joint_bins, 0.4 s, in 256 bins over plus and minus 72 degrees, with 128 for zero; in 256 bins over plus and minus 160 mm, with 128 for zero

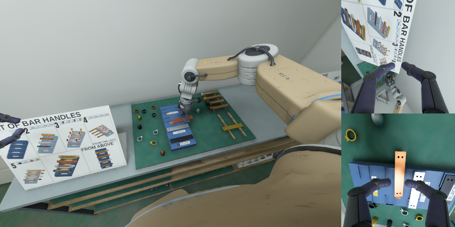R joints 87 31 -109 75 -66 -2 -35, 467 -297 864, 9 -1 -100, -98 17 -9, 28, tips 0 -23 130, 0 22 131. L joints 120 71 -108 119 -45 6 -47, 463 273 1130, 55 -51 -67, 77 0 64, 14, tips 0 16 146, 0 -15 147. Torso joints 552. Base. Head -26 49. Camera 89 -33 1419, 59 -29 -75, -44 -90 0

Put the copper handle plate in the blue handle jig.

125 127 127 124 130 129 126 56 128 128 128 128 128 128 128 128 128 128 128 128 128 28 128 128 128 128 128 128 128 128 128 128 128 128
